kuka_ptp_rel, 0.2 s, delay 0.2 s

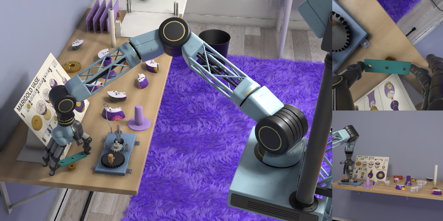R joints 24 65 61 84 -60 67 -9, 818 138 60, 0 -1 -100, 56 83 -1, 106, tips 0 -67 176, 30 98 174, 0 63 178, -30 98 174. Torso joints 486. Base. Camera -39 1374 1388, 28 -75 -60, -94 -35 0

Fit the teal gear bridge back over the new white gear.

PTP_REL {A1 2.84, A2 -3.66, A3 -0.63, A4 4.19, A5 2.00, A6 -1.37, A7 7.03}
GRIP(91.3)
